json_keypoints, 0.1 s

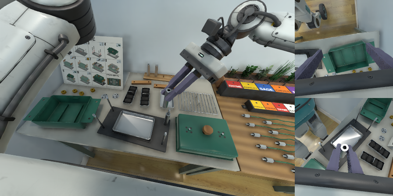R 392 -19 1025, -31 56 -77, 87 49 1, 18. L 231 454 1061, 0 0 -100, 0 100 0, 128. Base. Head 9 51. Camera 145 12 1300, 62 10 -77, 16 -99 0
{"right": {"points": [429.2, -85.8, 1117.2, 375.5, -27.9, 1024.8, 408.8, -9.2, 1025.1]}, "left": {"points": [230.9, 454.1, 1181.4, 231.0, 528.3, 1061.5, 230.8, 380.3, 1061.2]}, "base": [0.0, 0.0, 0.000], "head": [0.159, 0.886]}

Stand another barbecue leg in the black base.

{"right": {"points": [384.1, -75.1, 1126.8, 319.8, -31.3, 1034.9, 333.2, -16.2, 1034.9]}, "left": {"points": [230.9, 454.3, 1181.1, 231.0, 528.5, 1061.2, 230.8, 380.5, 1061.0]}, "base": [-0.2, 0.0, 0.000]}
